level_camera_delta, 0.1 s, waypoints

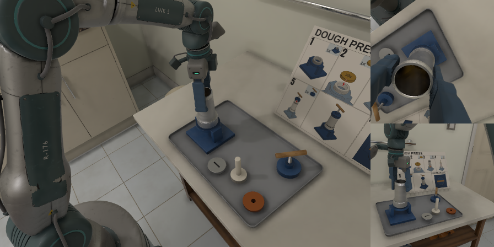R -28 515 634, 0 100 1, 22 -1 97, 60. Camera 676, -13 70 70, 98 18 0

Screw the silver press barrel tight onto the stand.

R518501489498582500491
